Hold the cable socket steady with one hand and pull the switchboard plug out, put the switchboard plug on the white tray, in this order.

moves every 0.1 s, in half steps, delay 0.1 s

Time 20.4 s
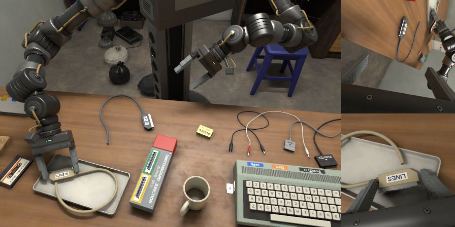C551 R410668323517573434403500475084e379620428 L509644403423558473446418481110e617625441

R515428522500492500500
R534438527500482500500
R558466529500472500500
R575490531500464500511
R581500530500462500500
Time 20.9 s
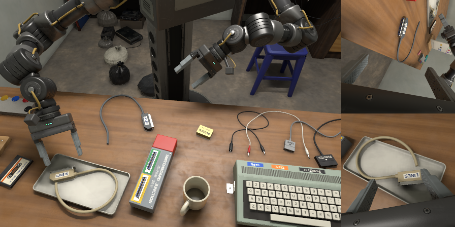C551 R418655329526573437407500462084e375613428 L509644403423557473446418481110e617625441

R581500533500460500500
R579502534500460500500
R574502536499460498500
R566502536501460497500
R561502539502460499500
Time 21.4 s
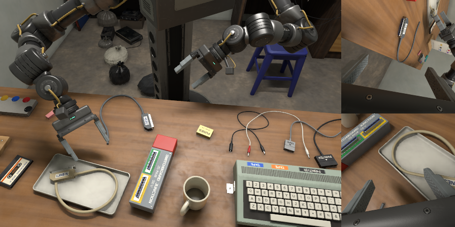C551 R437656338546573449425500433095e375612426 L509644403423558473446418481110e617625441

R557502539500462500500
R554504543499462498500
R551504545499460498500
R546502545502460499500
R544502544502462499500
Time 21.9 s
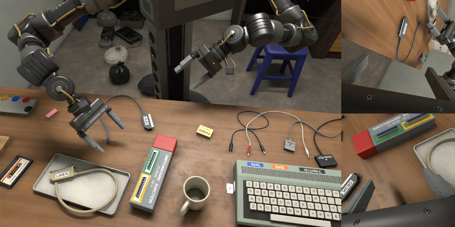C551 R451657348560573467452500412095e375610422 L509644403423558473446418481110e617625441

R541502544499462498500
R540504546499460498500
R538504547500460500500
R537504548500460500500
R537504548500460500500
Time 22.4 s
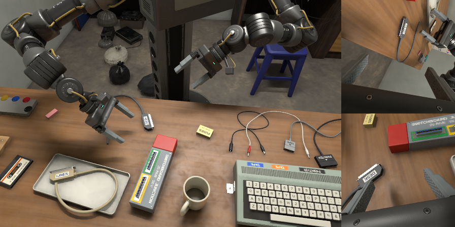C551 R461657360568572489484500401095e375606416 L509644403423558473446418481110e617625441

R537504548502462499500
R534504547502462499500e511482459
R534504547499462498500
R529502543499464498500
R522502536500472500500
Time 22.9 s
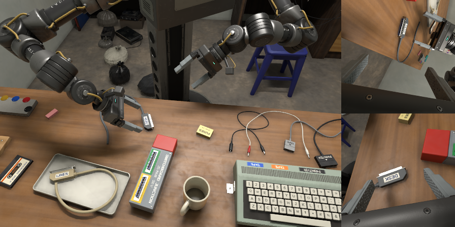C551 R470659372568572512517500402095e378601406 L509644403423558473446418481110e617625441

R513500523500482500500
hold
hold
hold
hold
R511518503
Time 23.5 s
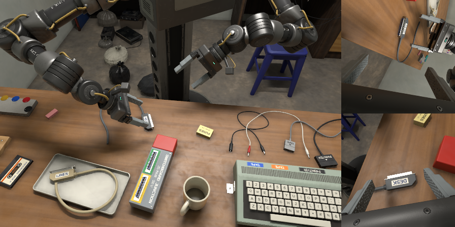C551 R472659375567572519528500404095e379600402 L509644403423558473446418481110e617625441

R519536505
R522546506
R520544503
R516538505
R511528503
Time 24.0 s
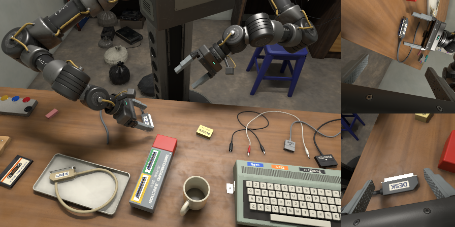C551 R476667376567572519528500404095e383608402 L509644403423558473446418481110e617625441

R505516502
R503508501
hold
hold
R498500501500502500466
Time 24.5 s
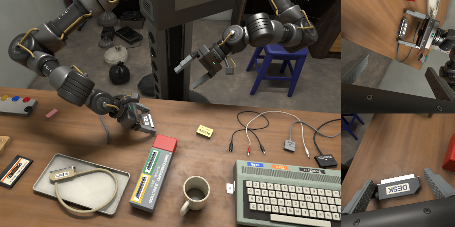C551 R478671377567572519528500404095e384612402 L509644403423558473446418481110e617625441

hold
R500500500
hold
hold
hold
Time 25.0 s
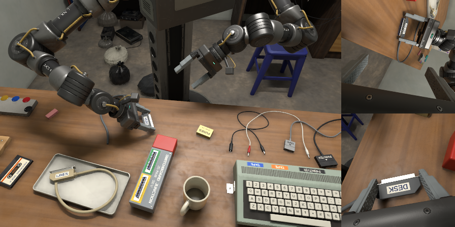C551 R478671377567572519527500404077e384611402 L509644403423558473446418481110e617625441

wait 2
R495470498500504500500
R488440495500510500500
R478422490500518500500e464430514
R471422489502524499500e462438531
R464438486502530499500e467474551
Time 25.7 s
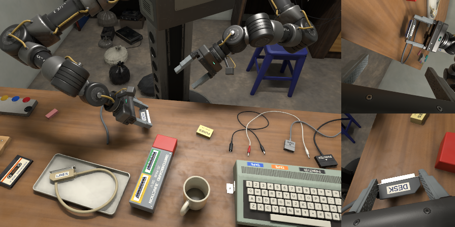C551 R475662375568572514521500402077e380603403 L509644403423557473446418481110e617625441

R458464482500536500500e476512567
R454482480500540500500
R451486479500540500500
R450488480500540500500
R450488480501540502500
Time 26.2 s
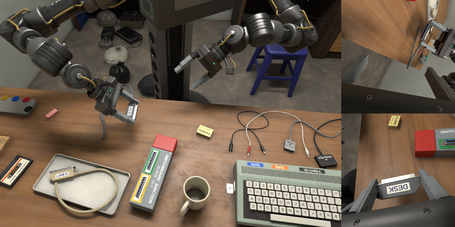C551 R465652371569572493490500400077e374604419 L509644403423557473446418481110e617625441

R450490480501540502500
R451490479500540500500
R450494480500540500500
R447502479500540500500
R453522483501536502500
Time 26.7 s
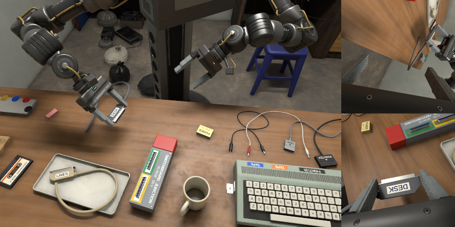C551 R452649366563572470457500410077e373610434 L509644403423557473446418481110e617625441

R460546486500530500500
R471562489500522500500
R480572493500514500500
R489570497501508502500
R493562499501506502500
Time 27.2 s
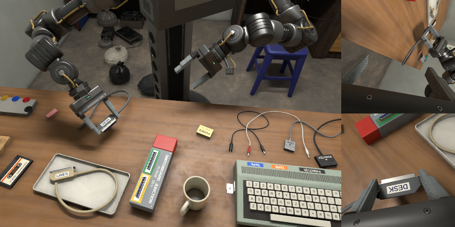C551 R443661362555572457438500422077e376619445 L509644403423558473446418481110e617625441

R497544499
R498526501
R500510500
hold
R500500500
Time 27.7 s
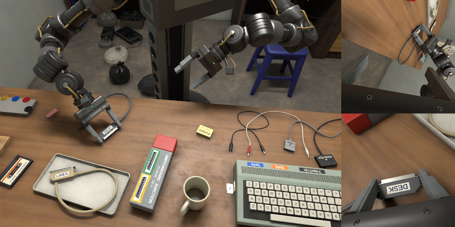C551 R442671362553572456436500424077e380625448 L509644403423558473446418481110e617625441

hold
hold
R500500500499500498518
hold
hold
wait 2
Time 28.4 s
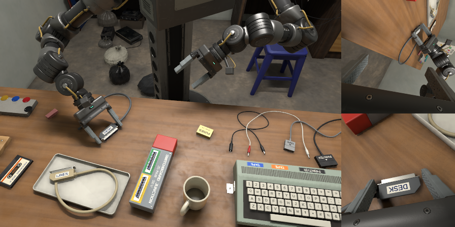C551 R442671362553572455436500424094e380625449 L509644403423558473446418481110e617625441

hold
R499492503
R494472506
R489452509
R485438511
R483430510
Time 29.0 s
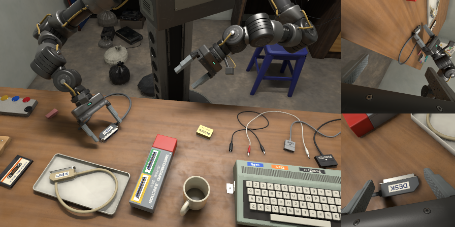C551 R441666363553572455436500424095e378622449 L509644403423558473446418481110e617625441

R480414505
R479402503
R478396501
R479402500
R484422500
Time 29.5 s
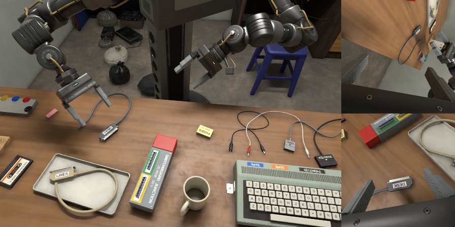C551 R435644365553572455435500424095e371609448 L509644403423557473446418481110e617625441

R488444500500500500500
R495470498
hold
hold
hold
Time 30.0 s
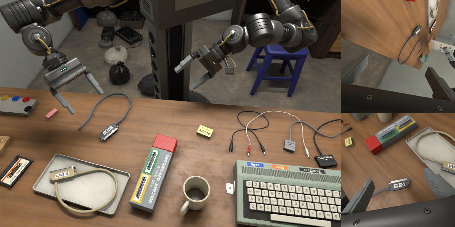C551 R433632364553572455435500424095e369603445 L509644403423557473446418481110e617625441

hold
hold
hold
hold
hold
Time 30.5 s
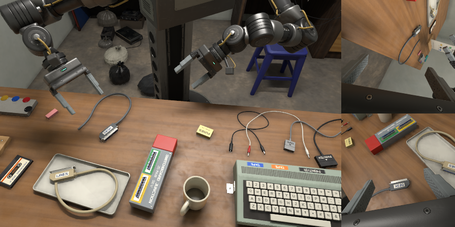C551 R433632364553572455435500424095e369603446 L509644403423558473446418481110e617625441

hold
hold
hold
hold
hold
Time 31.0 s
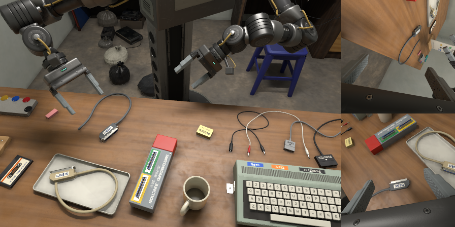C551 R433632364553572455435500424095e369603446 L509644403423558473446418481110e617625441

done
